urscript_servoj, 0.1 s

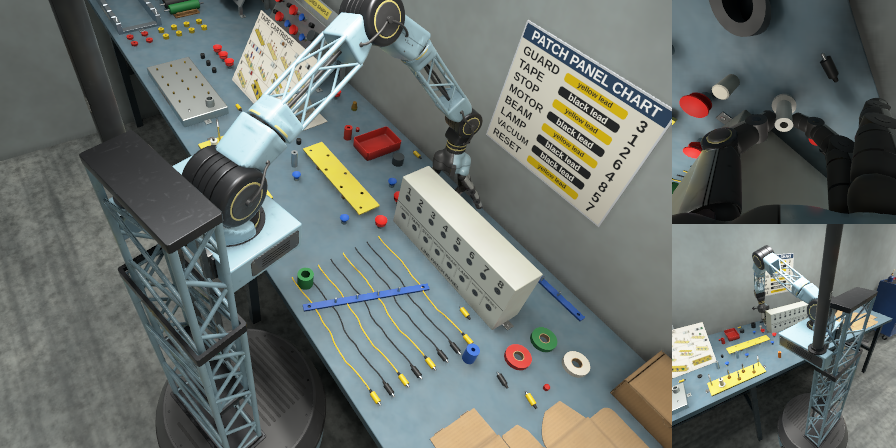R joints -6 60 -23 87 20 43 29, 758 -154 61, -13 -9 -99, 60 -80 0, 17, tips 0 -21 176, 30 110 169, 0 19 178, -30 116 164. Torso joints 673. Base. Camera -343 -671 1228, 49 43 -76, 71 -70 6
servoj([-0.0960, 1.0477, -0.4062, 1.5266, 0.3561, 0.7572, 0.5123])
rq_move(226)
set_thumb([0.000, -0.021, 0.176])
set_index([0.030, 0.110, 0.169])
set_middle([0.000, 0.019, 0.178])
set_ring([-0.030, 0.116, 0.164])
set_torso([0.673])
set_base([0.000, 0.000, 0.0000])

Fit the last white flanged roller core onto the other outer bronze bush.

servoj([-0.1057, 0.9968, -0.4208, 1.5425, 0.3406, 0.7929, 0.5160])
rq_move(252)
set_thumb([0.000, -0.012, 0.173])
set_index([0.030, 0.109, 0.169])
set_middle([0.000, 0.004, 0.172])
set_ring([-0.030, 0.108, 0.169])
set_base([0.000, 0.000, 0.0001])
